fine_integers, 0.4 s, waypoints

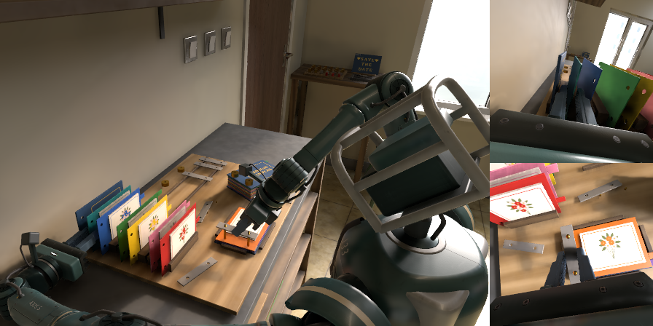R 393 55 72, 50 18 -85, 36 -93 1, 21. L 631 313 66, 35 -93 4, -94 -35 -1, 16. Base. Camera -79 580 625, 59 -66 -47, -73 -68 4
39341,5501,7245,-28869,-5359,-8352,2073,63065,31299,6620,14360,-9993,14968,1624,0,0,0

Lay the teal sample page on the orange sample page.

39330,5500,7240,-28869,-5359,-8345,2,62988,31362,6520,14369,-9987,14958,24,-19,-21,-1
